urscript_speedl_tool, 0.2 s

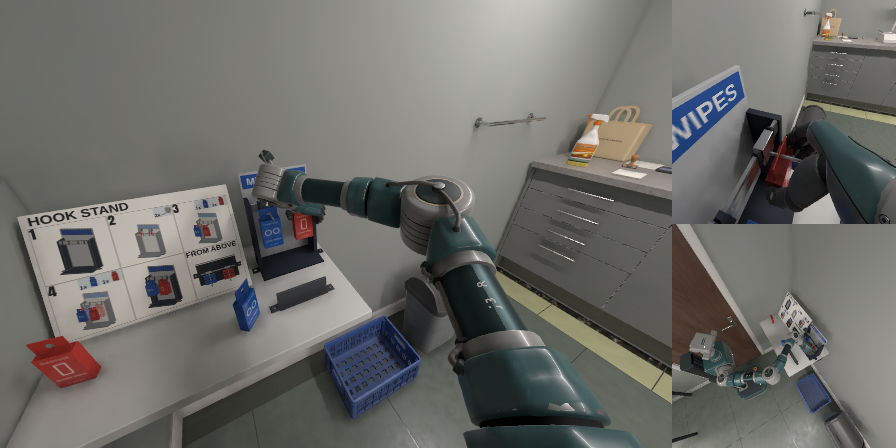R -103 331 627, -28 82 50, 88 0 48, 55, tips 15 12 125, 21 82 125, 3 82 126, -13 76 122, -28 78 109. Base. Head -24 30. Camera 509, 0 50 86, 100 0 0

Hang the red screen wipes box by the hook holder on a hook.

speedl(in_tool([0.000, 0.000, 0.000, 0.00, 0.00, 0.00]), a=5)
rq_move(88)
set_thumb([0.000, -0.022, 0.000])
set_index([0.000, 0.026, 0.000])
set_middle([0.000, 0.017, 0.000])
set_ring([0.000, 0.034, 0.000])
set_little([0.002, 0.027, 0.000])
set_base([0.000, 0.000, 0.00])
set_head([0.00, 0.00])
